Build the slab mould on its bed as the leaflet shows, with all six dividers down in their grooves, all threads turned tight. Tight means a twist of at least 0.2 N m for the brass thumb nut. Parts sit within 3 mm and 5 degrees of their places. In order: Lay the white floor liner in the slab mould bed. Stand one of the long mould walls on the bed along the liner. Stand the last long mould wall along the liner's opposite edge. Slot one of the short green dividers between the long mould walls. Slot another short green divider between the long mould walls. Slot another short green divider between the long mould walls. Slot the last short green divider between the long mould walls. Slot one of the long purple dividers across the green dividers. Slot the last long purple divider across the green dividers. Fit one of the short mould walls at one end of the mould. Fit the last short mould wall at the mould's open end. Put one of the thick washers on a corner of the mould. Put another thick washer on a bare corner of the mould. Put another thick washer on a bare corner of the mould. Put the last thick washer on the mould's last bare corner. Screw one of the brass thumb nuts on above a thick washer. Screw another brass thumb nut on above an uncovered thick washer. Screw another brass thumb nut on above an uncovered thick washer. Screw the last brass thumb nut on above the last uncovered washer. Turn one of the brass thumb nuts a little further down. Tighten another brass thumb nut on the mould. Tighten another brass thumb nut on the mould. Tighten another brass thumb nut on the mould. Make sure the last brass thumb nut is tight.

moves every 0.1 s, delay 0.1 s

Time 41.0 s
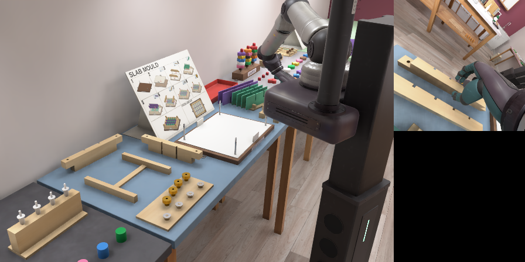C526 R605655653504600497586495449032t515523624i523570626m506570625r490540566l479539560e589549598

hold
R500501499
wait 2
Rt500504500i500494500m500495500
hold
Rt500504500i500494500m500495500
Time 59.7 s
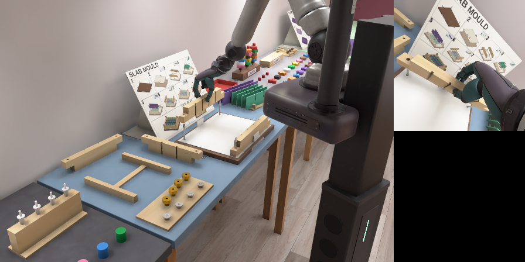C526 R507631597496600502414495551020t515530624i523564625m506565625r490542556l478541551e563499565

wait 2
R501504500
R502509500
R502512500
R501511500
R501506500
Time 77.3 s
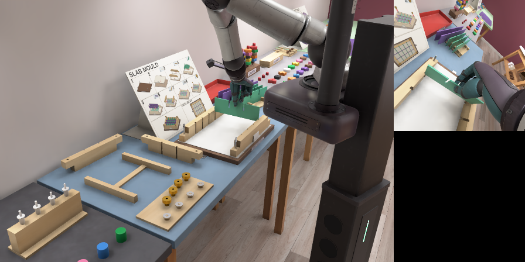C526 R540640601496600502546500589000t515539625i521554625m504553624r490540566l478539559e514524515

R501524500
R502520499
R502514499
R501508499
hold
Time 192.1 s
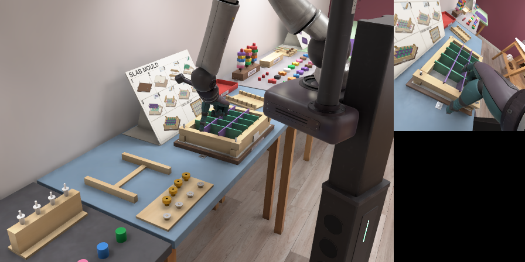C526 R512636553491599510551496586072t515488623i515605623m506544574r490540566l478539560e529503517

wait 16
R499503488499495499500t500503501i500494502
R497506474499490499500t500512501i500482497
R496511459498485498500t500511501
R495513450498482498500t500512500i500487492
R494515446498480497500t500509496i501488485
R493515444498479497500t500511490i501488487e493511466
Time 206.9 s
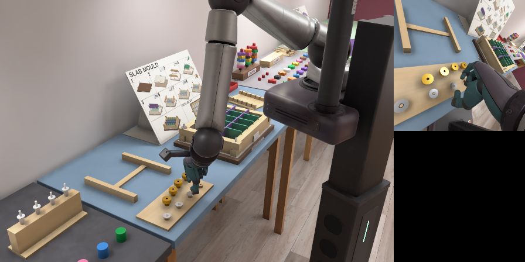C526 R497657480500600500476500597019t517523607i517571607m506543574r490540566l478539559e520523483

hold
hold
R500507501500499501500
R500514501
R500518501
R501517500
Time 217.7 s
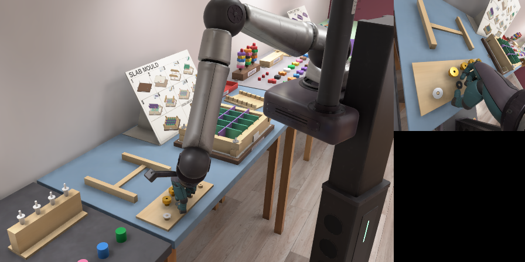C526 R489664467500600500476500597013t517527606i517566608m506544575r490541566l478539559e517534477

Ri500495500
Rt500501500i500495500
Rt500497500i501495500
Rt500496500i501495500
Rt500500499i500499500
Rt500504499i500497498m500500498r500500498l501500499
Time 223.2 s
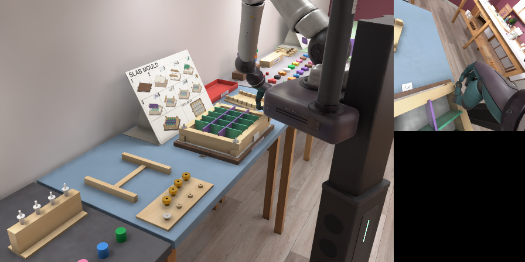C526 R571646600500600500597500524008t517530607i518562608m507544568r490541560l479540555e547510565

R501501500
hold
hold
hold
R503502499
R504503499
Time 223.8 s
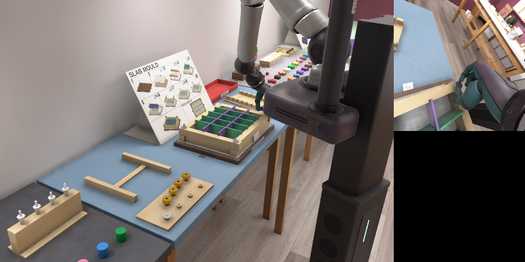C526 R571647600500600500597500524008t517530607i518562608m507544568r490541560l479540555e547511566

R504503499499500500500
R502502499
hold
hold
hold
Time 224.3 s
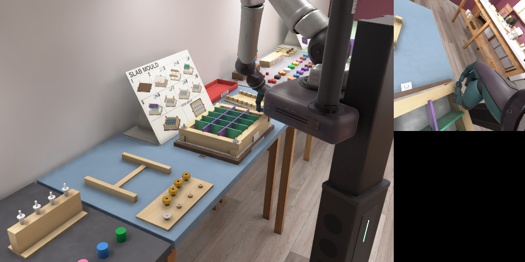C526 R572648600500600499597500524008t517530607i518562608m507544568r490541560l479540555e547511566

R501502499
R502505499
R502508499
R502508499
R501506499
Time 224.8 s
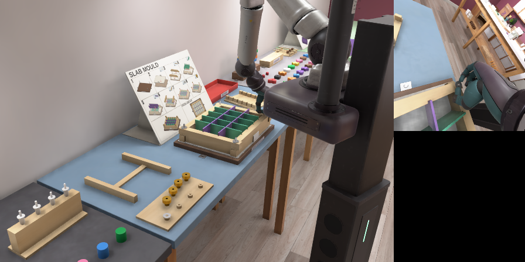C526 R572650600500600499597500524008t518530607i518561608m507544568r490541560l479540555e546513567

hold
hold
hold
R501500500500499499500i500499500
Rt500500501i500499500
Rt500498500i500502500
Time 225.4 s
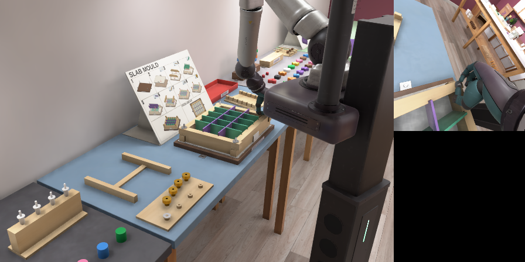C526 R572650600501600499597499525008t518530606i518561608m507544568r490541560l479540555e545514567

Rt500495500i500505500
Rt499493499i499510500m500500502r500500501l500500501
Rt499494500i499508500m500500504r500500502l500500502
R501500499t499497500m500500504r500501503
Rm500500504r500500503l500500502
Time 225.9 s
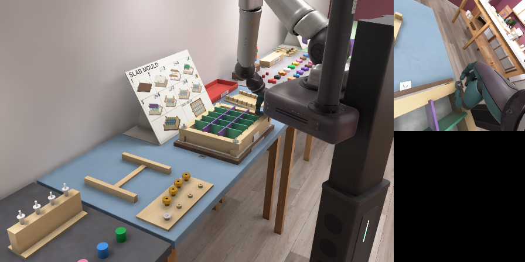C526 R572651600501600499597499525020t517522606i517571608m507544572r490541562l478540556e545514567

Rt500501500l500500502
Rr500500502
R501491499r500500502
R500476499l501499501
R495464491500497501500r500499501
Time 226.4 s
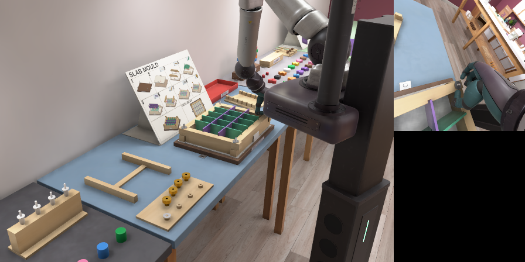C526 R572648600501600499597499525019t517523606i517571608m507544574r490541565l478540559e547512566

R486461476500492500500e505464466
R476471461500486500500e492470458
R469486450500482500500
R465498444500480500500
R464504443500479500500
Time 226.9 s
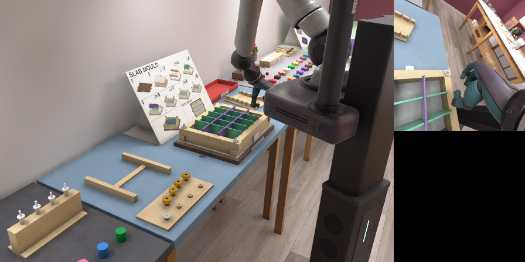C526 R561637583501600500590499544019t517523606i517571608m507544574r490540566l479539559e544500550

R464505442500479500500
R465505442500479500500e474502455
R465505442500479501500e476503454
R465506442500479501500e479504454
R464506442499479501500e483504457
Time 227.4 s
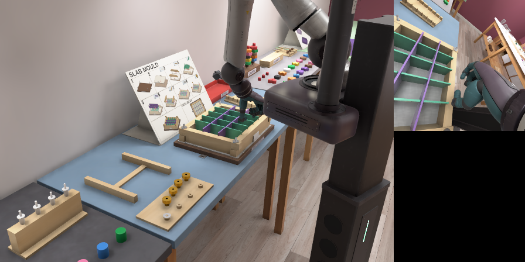C526 R545640557501600501571499571019t517523606i517571608m507544574r490540566l479539559e533501530

R464505442499479500500
R464505442499479500500
R464505442500479500500
R465506442500479501500
R464505442500479501500e492509463
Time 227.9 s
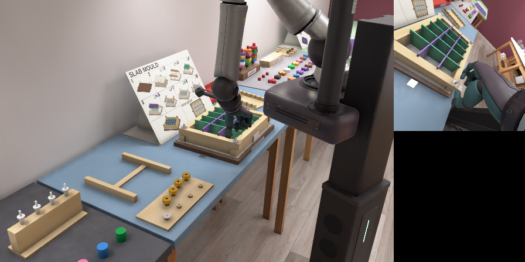C526 R529642531501600501544499590019t517523606i517571608m507544574r490540566l479539559e527504512

R465505443499479500500e494510464
R464505442499479500500
R464505442499479500500
R464505442500479501500
R464505443500479501500
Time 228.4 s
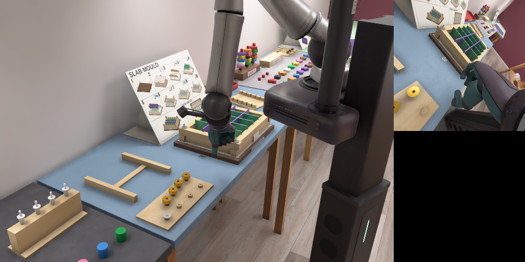C526 R513645505501600500513500599019t517523606i517571608m507544574r490540566l479539559e525509498

R464505443500479501500
R464505443500479501500e496516471
R464505443499479500500e497517471
R464505442499479500500
R464505443499479501500
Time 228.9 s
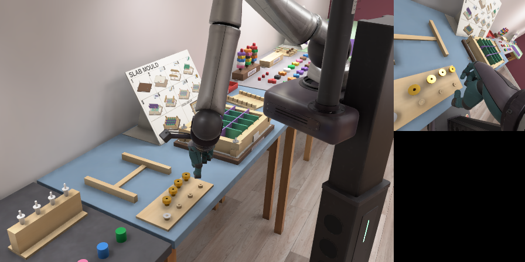C526 R495647477501600500478500598019t517523606i517571608m507544574r490540566l479539559e523516486

R465507443500479501500
R465510444500479501500
R470516452500482501500
R479524466499487501500
R488524482499493501500
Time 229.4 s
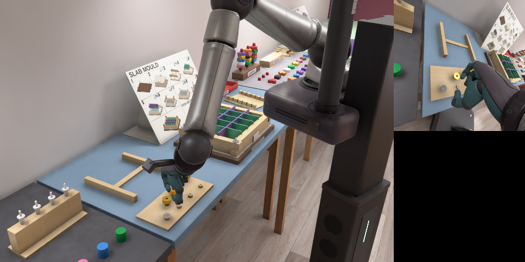C526 R483653456500600501454500589019t517523606i517571608m507544574r490540566l479539559e521528476

R495515493
hold
hold
R501500501500500500500
hold
hold
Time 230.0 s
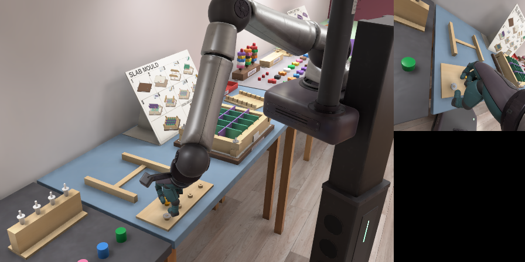C526 R481657454500600500452500588019t517523606i517571608m507544574r490540566l479539559e520532474

R501506501500499500500e500506495
R501513502e499511494
R501518502e498515493
R501518501
R501512500
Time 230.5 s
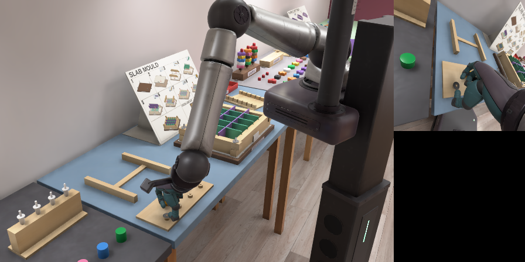C526 R481662455500600500451500587019t517523606i517571608m507544574r490540566l479539559e520536472

hold
hold
R501499501
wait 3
R501499501
hold
hold
R501499501t501505500i501495500
hold
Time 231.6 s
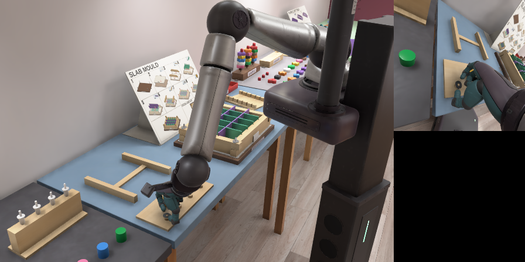C526 R482664455500600500451500587019t517523606i517571608m507544574r490540566l479539559e519537472

Ri500495500
Ri500495500
Rt500501500i500495500
Rt500497500i501495500
Ri501495500
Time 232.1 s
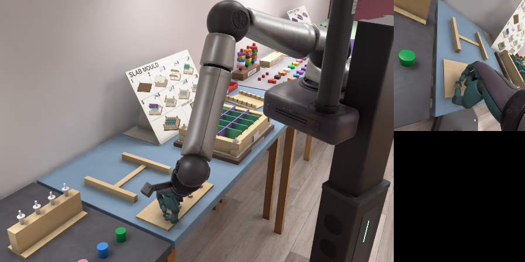C526 R482664455500600500451500587010t518529606i518563608m507544574r490540566l479539559e519537472

Ri501495500
Rt499498500i500497500
Rt500503499i500498498
Rt500505499i500497498m500500497r500500497l500500498
Rl501500497
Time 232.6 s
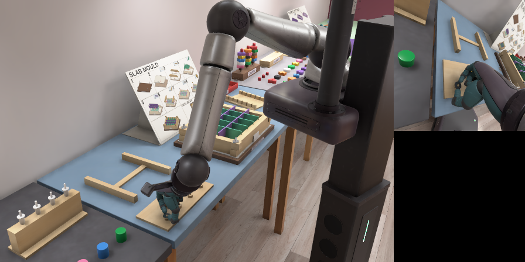C526 R482664455500600500451500587009t517528606i518559608m507544574r490540565l479539559e519537472

Rt501504499i501496498m500500497r500500497
Rt500503499m500500497r500500497l501501498
R501497500t500502499m500500497l500500498
R501492501m500500497r500500497l500500498
R501481501m500500497r500500497l500500498
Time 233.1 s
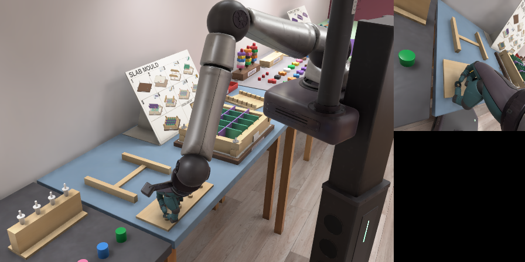C526 R482663455500600500451500587008t518530607i518560608m507544569r490540561l479540555e519536472

R501466501
R503457510500503500500m500500497r500501498l500501498
R507455524500507500500
R512463541500512500500e507464526
R515477554500516500500m500501499r500501499l500501500e505472527
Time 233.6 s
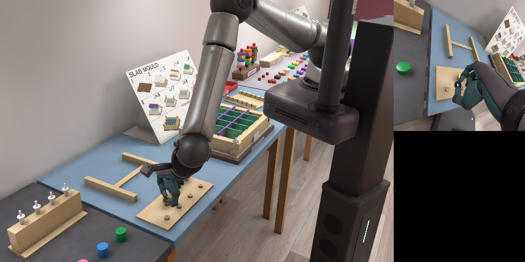C526 R483648460500600500455500589008t518530607i518560608m507544565r490541558l478541552e522521480

R517489561500519499500e502480528
R518495564500520499500e500485529
R519496565500520499500
R519496565500520500500
R519496565500520500500
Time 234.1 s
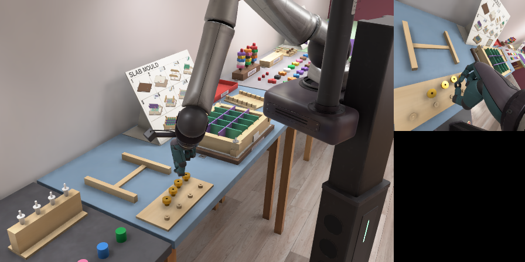C526 R490644487500600500483501598008t518530607i518560608m507545564r490542557l478541552e523513494

R519496565501520500500
R519496565501520500500e502491530
R519496564500520500500e503492530
R519496564500520500500
R519496564500520500500
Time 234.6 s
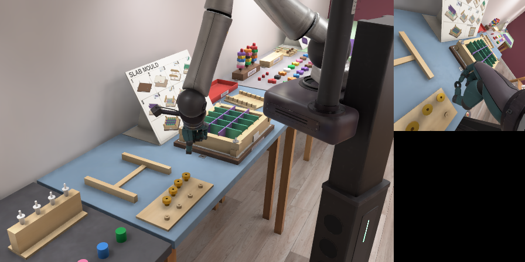C526 R497642516500600500513501599008t518530607i518560608m507545564r490542557l478541552e524508508

R519496565500520500500
R519496565500520500500
R519496564501520499500
R519496564501519499500e507499534
R519496564501519500500e508500534
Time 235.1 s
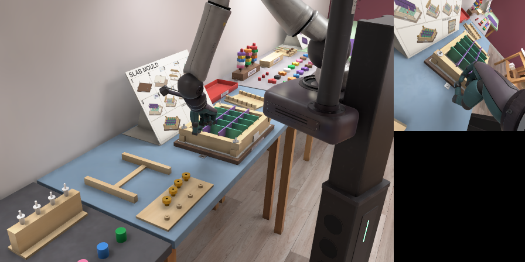C526 R504641545500600500543500590008t518530607i518560608m507545564r490542557l478541552e526507525

R519496564500520500500e509501535
R520496564500520500500e510503537
R519496564500520500500e510505537
R520496564501520500500e511506537
R520496564501520500500e512508537
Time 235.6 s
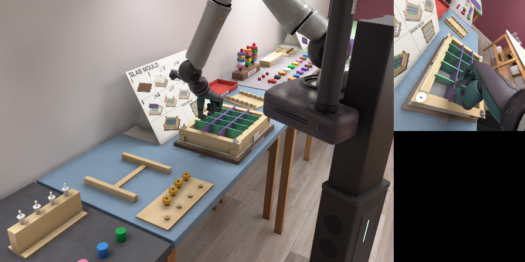C526 R512639574500600500568500573008t518530607i518560608m507545564r490542557l478541552e531508541

R519496564500520500500e512511537
R519496564500519500500
R519496565500519501500
R520496564501520501500
R520498564501520501500
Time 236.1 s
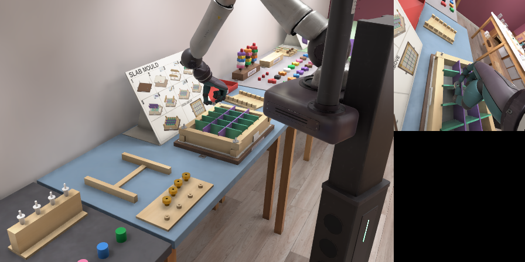C526 R519638603500600500587500549008t518530607i518560608m507545564r490542557l478541552e536514558

R519501563500519500500
R516509554500516500500e514533538
R512519539500512500500
R508521522501507500500
hold
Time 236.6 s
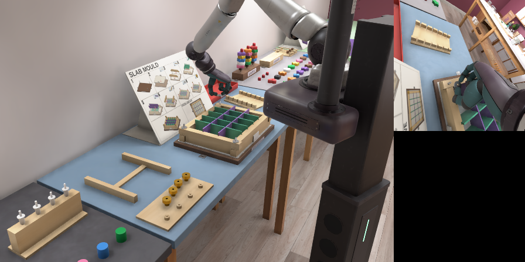C526 R525642626500600500597500526008t518530607i518560608m507545564r490542557l478541552e541527573

R502504502
hold
hold
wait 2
R501500498
hold
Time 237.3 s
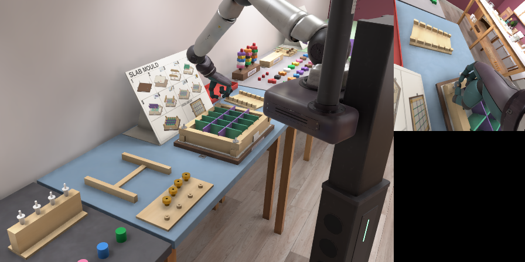C526 R526644628500600501597500525008t518530607i518560608m507545564r490542557l478541552e541528573

hold
hold
R501504499499501501500
R501509499498501501500
R502509499
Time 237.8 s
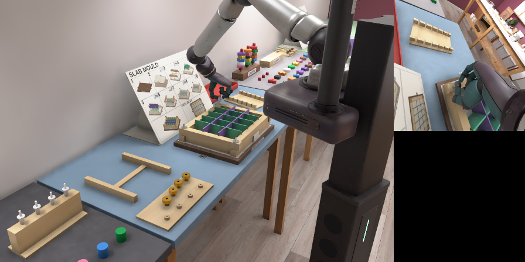C526 R526645627500600500597500524008t518530607i518560608m507545564r490542557l478541552e541529574

hold
hold
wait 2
R501502499
R501505499
R501508499501499499500
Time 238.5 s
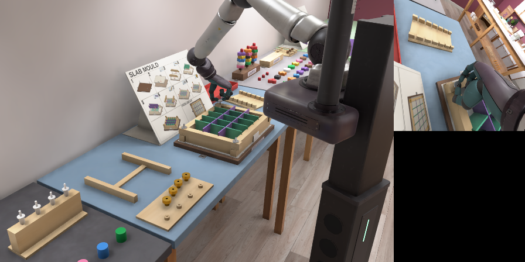C526 R526647627500600499597501524008t518530607i518560608m507545564r490542557l478541552e541531574

R501508500t499502498r500501500
hold
hold
R501500499
hold
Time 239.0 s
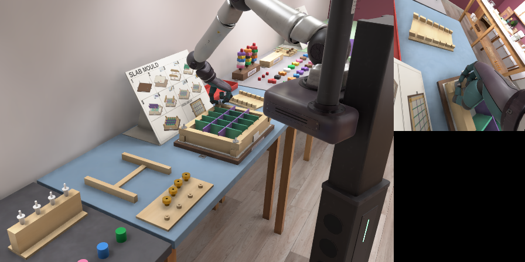C526 R526650627500600500597500525008t517530607i518560608m507545564r490543557l478541552e540533574

hold
Rt499501499i500498499
Rt499500500i500499500
Rt500498500i500502500
Rt500495500i500505500
Rt500492500i499511499m500499503r500500502l500500501
Rt500495500i499509499m500499506r500500503l501498503
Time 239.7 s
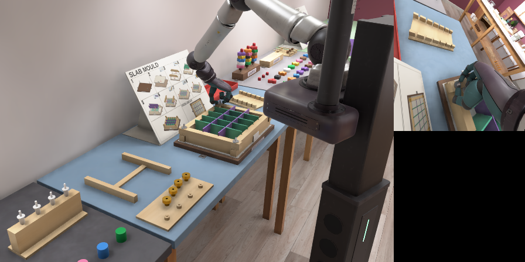C526 R526650627501600500597500525013t517527606i518564608m507545564r490543558l478541552e540533574

Rt500498500m500499507r500498506l500499503
Ri499501500m500500506l501497504
Rm500500504r500500502
Rm500500503r500500502l501499503
R501493500r500500502
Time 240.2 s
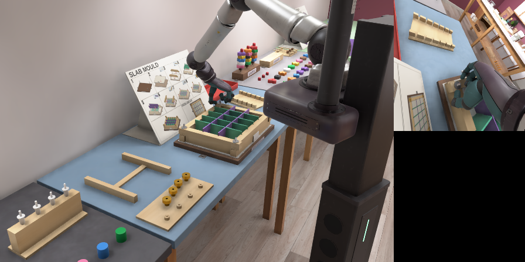C526 R526650627500600500597500525019t517523606i517571608m507543573r490541563l479538558e540533574

R502482500r500499503
R502468500l500501501
R501456500
R501454499
R501459500e507475490
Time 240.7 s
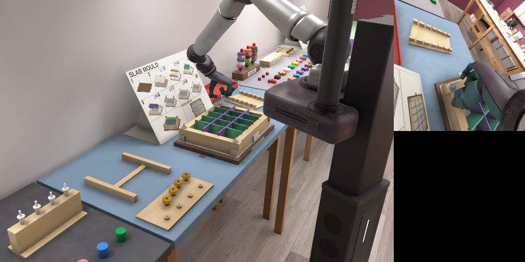C526 R526636627500600500597500525019t517523606i517571608m507543574r490540566l479539559e543523572

R502472499
R501485500
hold
hold
hold
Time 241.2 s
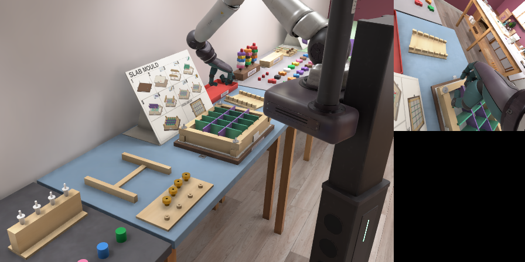C526 R526629627500600500597500525019t517523606i517571608m507543574r490540566l479539559e544518570

B500499501
B499494509
B499485524
B498473540
B498464554
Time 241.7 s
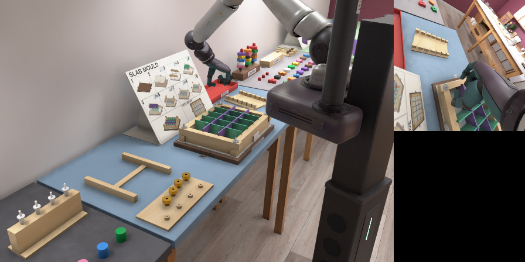C526 R522629624501600500594500533019t517523606i517571608m507543574r490540566l479539559e545518569

B498458563
B499455568
B499455567
B499459562
B499466552
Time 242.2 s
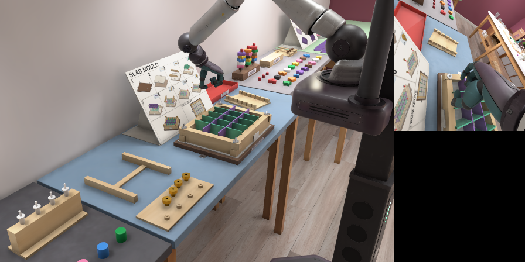C526 R513629617501600500585500553019t517523606i517571608m507543574r490540566l479539559e548518568

B499476538
B499486522
hold
hold
hold
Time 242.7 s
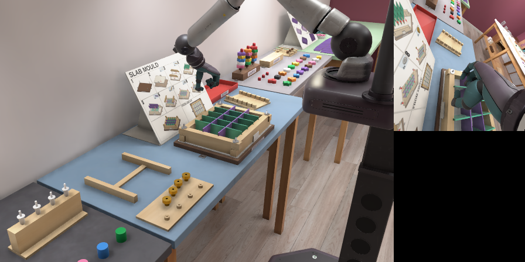C526 R510629614501600500581500559019t517523606i517571608m507543574r490540566l479539559e549518568

hold
hold
hold
Rt500499503i500503505m499500503
Rt501491512i500513514m499504520
